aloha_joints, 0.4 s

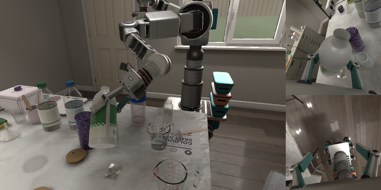R joints 115 8 -91 99 -101 108 -125, 418 27 361, 0 0 -100, 0 -100 0, 144. L joints 86 31 111 103 124 102 -19, 310 891 185, 63 55 -55, -4 -69 -73, 79. Torso joints 295. Camera 12 1348 473, 28 -88 -39, -95 -30 -2
[1.505, 0.537, 1.942, 1.790, 2.164, 1.772, -0.329, 0.55, 2.006, 0.147, -1.591, 1.720, -1.758, 1.881, -2.177, 1.00, 0.295]

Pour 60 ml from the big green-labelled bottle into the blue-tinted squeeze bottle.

[1.339, 0.604, 2.051, 1.632, 2.256, 1.780, -0.537, 0.48, 2.006, 0.149, -1.592, 1.723, -1.757, 1.881, -2.178, 1.00, 0.295]
